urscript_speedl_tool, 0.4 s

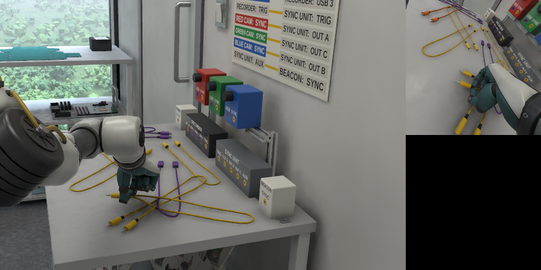R -150 478 961, -13 99 4, 28 0 96, 0, tips 17 37 106, 19 53 108, 7 45 63, -10 42 56, -22 42 51. Base. Camera 494, 1 31 95, 100 -3 0

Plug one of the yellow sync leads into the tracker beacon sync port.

speedl(in_tool([-0.021, 0.040, -0.090, -0.12, -0.03, 0.72]), a=5)
rq_move(255)
set_thumb([0.000, 0.005, -0.004])
set_index([0.000, -0.003, -0.003])
set_middle([0.000, 0.000, 0.000])
set_ring([0.000, 0.000, 0.000])
set_little([0.000, 0.000, 0.000])
set_base([0.000, 0.000, 0.000])
